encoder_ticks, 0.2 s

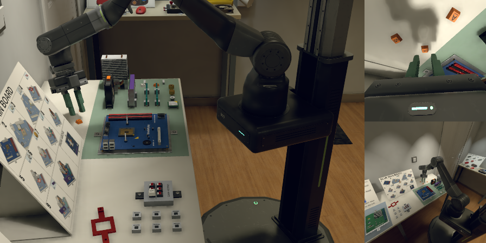R joints 21 64 51 16 80 -137, 625 -225 44, -13 33 -93, -93 -36 0, 26. Torso joints 434. Base. Camera 829 1122 705, -35 -81 -47, -92 39 0
2291,2774,2633,2225,2954,488,26,434,0,0,2048

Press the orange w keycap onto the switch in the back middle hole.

2289,2778,2639,2226,2944,487,26,434,0,0,2048
